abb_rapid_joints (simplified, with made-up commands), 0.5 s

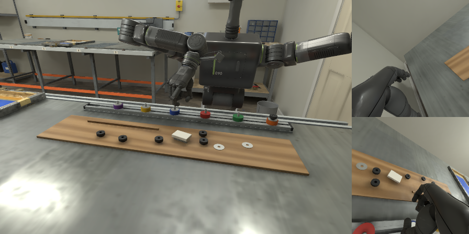R joints 127 40 -104 121 -110 92 -74, 510 -162 66, 0 0 -100, 89 -45 0, 25, tips 16 19 107, 16 75 107, 6 43 74, -10 40 66, -21 39 59. L joints 137 60 -71 85 87 -105 24, 504 383 333, 0 0 -100, -100 0 0, 96, tips 15 12 123, 21 -106 124, 4 -106 125, -13 -107 122, -28 -104 102. Torso joints 133. Base. Camera 1186 -51 337, -89 -17 -42, -20 98 2
T_ROB_R: MoveAbsJ [127.1,39.9,-103.8,120.5,-109.8,92.2,-73.9], v10, fine, tool0;
T_ROB_R: g_MoveTo 25.0;
T_ROB_R: Set_thumb [16.4,18.9,106.6];
T_ROB_R: Set_index [16.4,74.5,107.3];
T_ROB_R: Set_middle [6.4,43.3,74.0];
T_ROB_R: Set_ring [-9.7,40.0,66.2];
T_ROB_R: Set_little [-21.5,38.5,59.1];
T_ROB_L: MoveAbsJ [137.1,60.4,-70.9,85.3,86.7,-105.3,24.3], v10, fine, tool0;
T_ROB_L: g_MoveTo 96.0;
T_ROB_L: Set_thumb [15.1,12.0,123.1];
T_ROB_L: Set_index [21.1,-105.7,124.2];
T_ROB_L: Set_middle [4.0,-106.2,125.3];
T_ROB_L: Set_ring [-12.5,-106.9,121.5];
T_ROB_L: Set_little [-28.1,-104.4,102.2];
Set_torso [133.1];
Set_base [0.0,0.0,0.0];

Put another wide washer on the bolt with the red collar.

T_ROB_R: MoveAbsJ [122.2,27.0,-102.0,98.6,-111.6,77.1,-97.5], v300, fine, tool0;
T_ROB_R: g_MoveTo 24.8;
T_ROB_R: Set_thumb [16.3,19.1,106.6];
T_ROB_R: Set_index [16.3,74.4,107.3];
T_ROB_R: Set_middle [6.4,43.4,73.7];
T_ROB_R: Set_little [-21.4,38.4,59.2];
T_ROB_L: MoveAbsJ [137.1,60.5,-70.9,85.4,86.8,-105.3,24.4], v10, fine, tool0;
Set_base [0.0,0.1,0.0];
